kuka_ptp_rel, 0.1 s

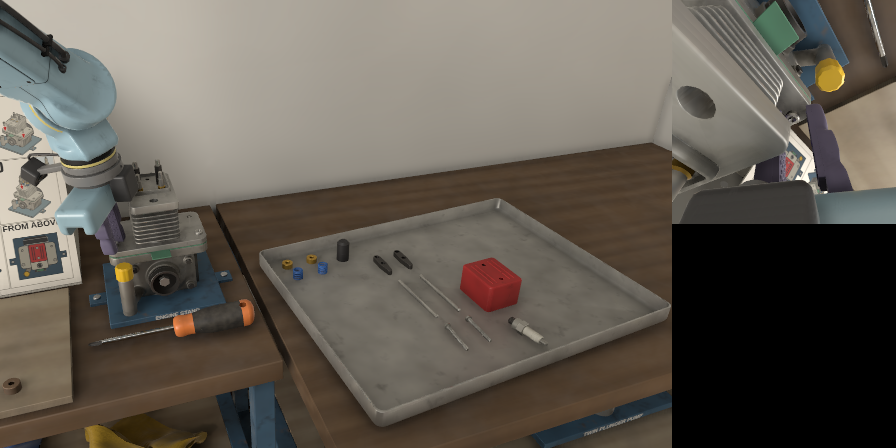R joints -16 36 -42 107 14 48 64, 545 -141 104, 8 -13 -99, -90 41 -12, 17. Torso joints 478. Base. Camera -201 -146 507, 81 -33 -48, -36 -93 3

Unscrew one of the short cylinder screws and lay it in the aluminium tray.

PTP_REL {A1 -1.62, A2 1.15, A3 -3.16, A4 0.31, A5 3.29, A6 1.07, A7 8.40}
GRIP(17.1)
